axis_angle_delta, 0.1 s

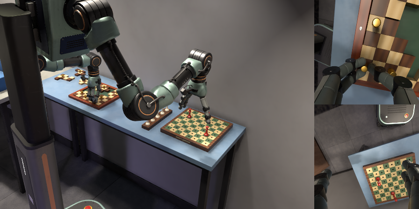R 435 -371 235, 0 0 -100, 0 100 0, 126, tips 0 -75 146, 12 74 147, -12 74 147. L 343 296 36, -2 -2 -100, 91 42 -3, 2, tips 0 10 146, 12 -9 146, -12 -8 147. Base. Camera -430 -1140 919, 57 66 -49, 77 -64 3

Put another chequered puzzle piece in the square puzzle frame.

right position: 0.0 0.0 0.0
left position: 0.0 0.0 -0.1; gripper: 1.4; thumb: 0.0 0.7 0.0; index: 0.0 -0.6 0.0; middle: 0.0 -0.7 0.0
base: 0.0 0.0 0.0
